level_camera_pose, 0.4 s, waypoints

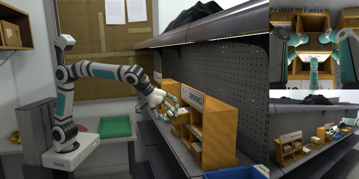R 150 295 802, 62 78 9, 54 -51 67, 55, tips 0 -32 144, 29 -11 143, 29 33 146, -19 26 144, -41 -17 147. Base. Camera 479, -1 21 98, 100 6 0
R538574451562578509554449567055t500500500i500500500m500500500r500500500l500500500 B500500500

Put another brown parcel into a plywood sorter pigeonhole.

R544575451564577509553448567052t500501500m499499500l501501500
